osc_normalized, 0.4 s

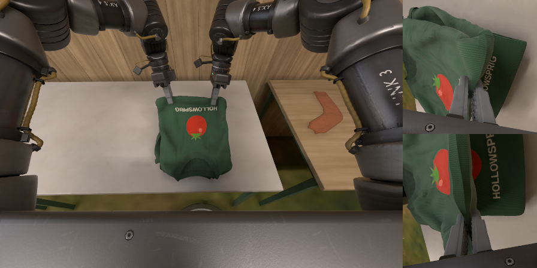R 558 -50 194, -33 15 -93, 94 8 -32, 7. L 564 129 196, -32 -16 -93, 95 -7 -32, 7. Base. Head 0 55. Camera 122 0 579, 57 0 -82, 0 -100 0

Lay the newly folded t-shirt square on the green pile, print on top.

[0.042, 0.000, -0.069, 0.000, 0.012, -0.001, 0.88, 0.045, 0.002, -0.072, -0.002, 0.017, 0.000, 0.87, 0.000, 0.000, 0.000, 0.000, 0.000]
